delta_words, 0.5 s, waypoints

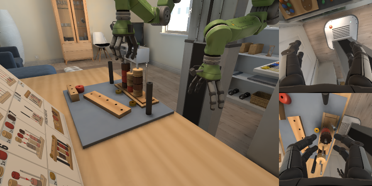R -67 138 672, 0 100 0, 70 1 71, 45, tips 19 -31 146, 18 30 146, -18 30 146, -18 -30 146. L 274 287 556, 0 100 0, -28 0 96, 126, tips 18 74 147, 18 -74 147, -18 -74 147, -18 74 147. Base. Camera 1095, 0 43 90, 100 0 0

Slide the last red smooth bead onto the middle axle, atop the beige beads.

R left 55 up 15 near 5 ccw 20 close 1t500501500i500500500m500501500r500499500 L right 0
